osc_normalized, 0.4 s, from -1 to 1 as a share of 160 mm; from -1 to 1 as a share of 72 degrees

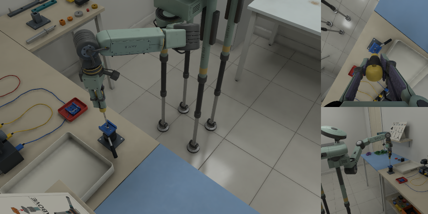R 745 99 263, 0 0 -100, 83 56 0, 31. Base. Camera 1116 716 1025, -48 -43 -76, -65 76 -1

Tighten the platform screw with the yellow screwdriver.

[0.000, 0.008, -0.023, -0.002, -0.001, -0.491, 0.64, 0.000, 0.000, 0.000]
